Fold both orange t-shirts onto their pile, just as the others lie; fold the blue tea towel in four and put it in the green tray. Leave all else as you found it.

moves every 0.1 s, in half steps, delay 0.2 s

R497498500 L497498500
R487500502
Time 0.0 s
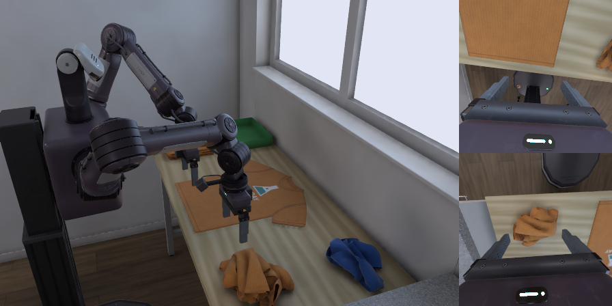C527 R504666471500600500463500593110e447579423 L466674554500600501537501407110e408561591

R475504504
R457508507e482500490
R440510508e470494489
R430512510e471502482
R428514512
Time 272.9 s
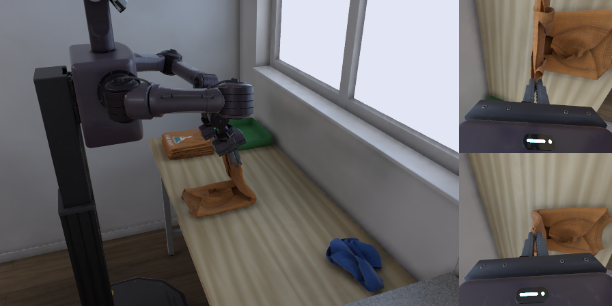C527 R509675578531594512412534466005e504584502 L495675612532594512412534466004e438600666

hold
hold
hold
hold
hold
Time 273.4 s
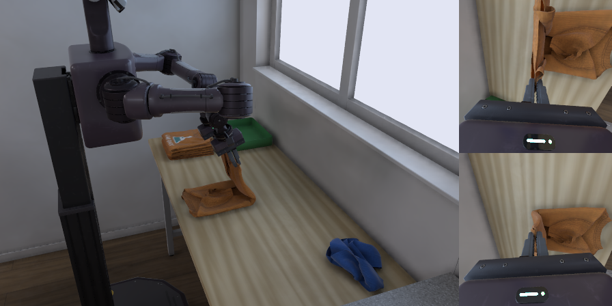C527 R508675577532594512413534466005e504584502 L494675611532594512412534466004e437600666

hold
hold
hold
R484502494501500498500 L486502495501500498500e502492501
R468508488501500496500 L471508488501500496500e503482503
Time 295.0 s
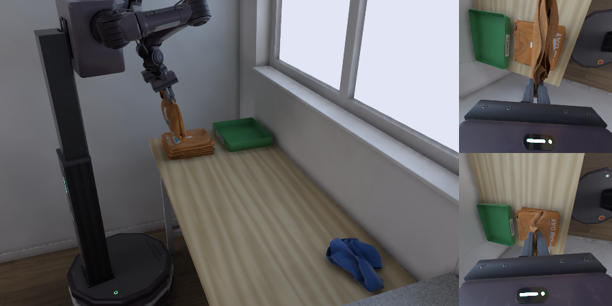C527 R437647674529595513414531461007e470544631 L421647708528595513414531460007e382550763

R470498500500504500500e482488529 L476498500499504502500
R470498498500504500500e481488528 L477498501499504502500
R470498498499506502500e483490525 L477498501499504502500
R476500497e484490521 L482498500500504500500
R483500498500502500500e485484517 L487498499
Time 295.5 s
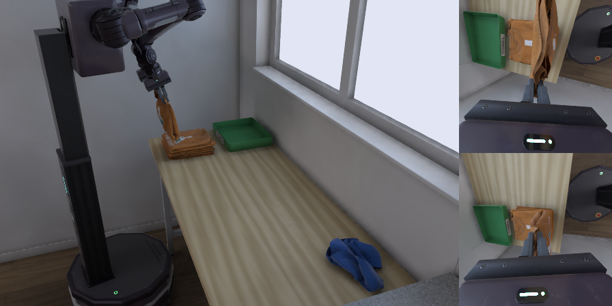C527 R428647674528595511412530464007e464540642 L414647709528596511411530465007e375550766

hold
L498498496
hold
hold
hold
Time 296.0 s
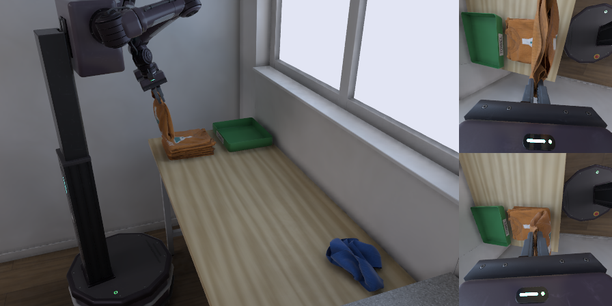C527 R425647674528596510411530465007e461538645 L412647710528595510411530466007e374550767

hold
hold
R498498496 L498498496
hold
hold
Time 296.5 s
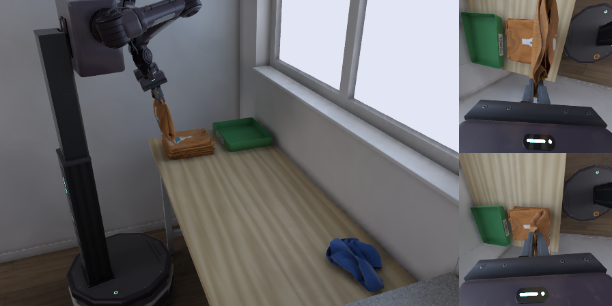C527 R426647674528596510411529465007e461538645 L412647710528595510411530466007e374550767

hold
hold
hold
hold
hold
hold
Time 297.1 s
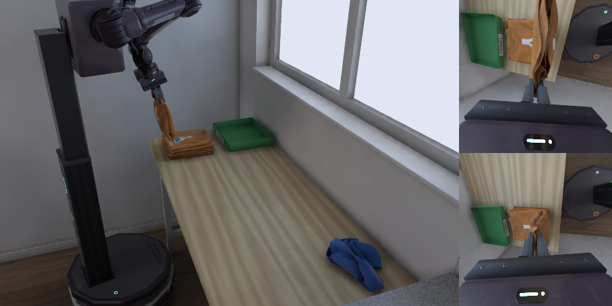C527 R426647674528596510411529465007e461538644 L412646710528595510411530466007e374550767

R498498496
R494502495502500501500 L495502496
R491506495 L490506494500502503500
R490510494500502503500 L488510492499502504500
R488514492499502504500 L488514492499500504500
R490516494 L490516494
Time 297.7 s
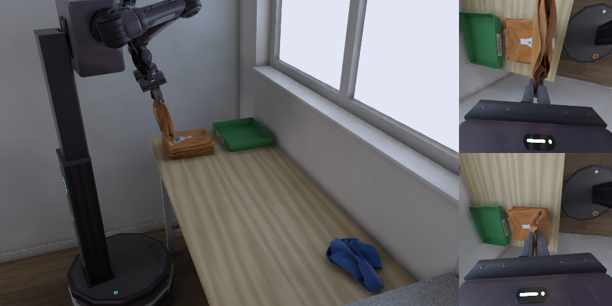C527 R424648673526596510410528466007e461539645 L411648709526596510410528466007e374551767

R493516496500500503500 L493516496500500503500
R495518496499500504500 L495518496499500504500
R498518496499500504500 L498518496499500504500
R506518500499500504500 L504518498499500504500
R513520503499500507500 L514518502498500506500
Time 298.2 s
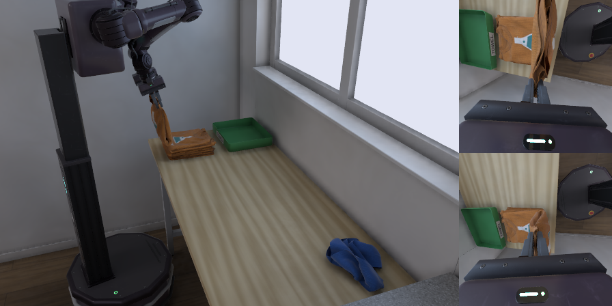C527 R423653673523597509409525466007e462543645 L409653709523597509409524466007e375554767

R530520511499500507500 L532520509498500506500
R546520517499500507500 L548522515498500506500
R554524518498500509500e522502463 L554522518498500509500e521500492
R552526517498500509500 L552524519498500509500e524502491
R549526517498500509500 L549528517496500507500e522508490
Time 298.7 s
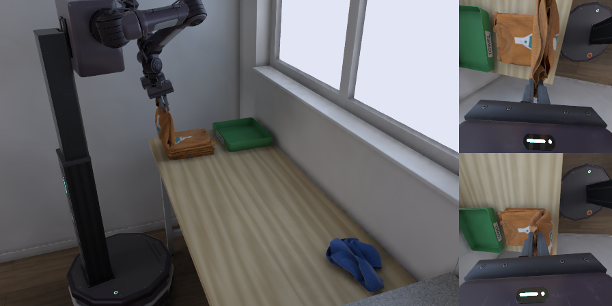C527 R431659676517598507408519466007e466545639 L417659712517598507408519465007e376556766

R546530517498500509500 L545530516495500509500
R546532517498500509500e515538476 L545532518496500510500
R546534517498500509500e514542478 L548534518498500509500
R546538514496500510500e510542485 L545538516498500509500
R545538516496500510500e506550487 L543538514498500509500e522512487
